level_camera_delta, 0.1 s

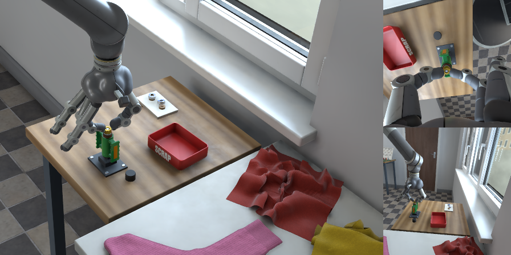R -124 896 1155, 0 100 0, -90 0 -43, 10, tips 0 -19 158, 30 109 170, 0 15 160, -30 116 164. Base. Camera 1007, 5 60 80, 100 -8 0

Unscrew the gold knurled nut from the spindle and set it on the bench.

R500500500500450500490t500510495i500501499m500484491r500492506 B500500500
